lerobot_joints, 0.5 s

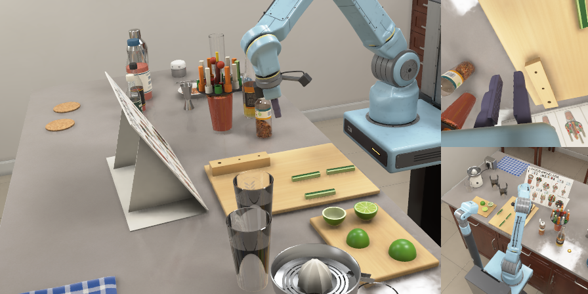R joints -12 32 16 92 -31 83 22, 512 196 157, -21 -8 -97, 26 96 -13, 17. Torso joints 575. Base. Camera 930 1490 714, -18 -89 -43, -97 23 -8
{"j1.pos": -12.2, "j2.pos": 32.0, "j3.pos": 16.3, "j4.pos": 91.8, "j5.pos": -31.4, "j6.pos": 83.4, "j7.pos": 22.0, "grip.pos": 24, "t1.pos": 575.5, "forward.pos": 0.0, "left.pos": 0.0, "turn_left.pos": 0.0}

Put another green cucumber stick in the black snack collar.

{"j1.pos": -17.1, "j2.pos": 53.6, "j3.pos": 23.7, "j4.pos": 67.8, "j5.pos": -34.2, "j6.pos": 111.1, "j7.pos": 5.6, "grip.pos": 24, "t1.pos": 575.0, "forward.pos": 0.0, "left.pos": -0.1, "turn_left.pos": 0.0}
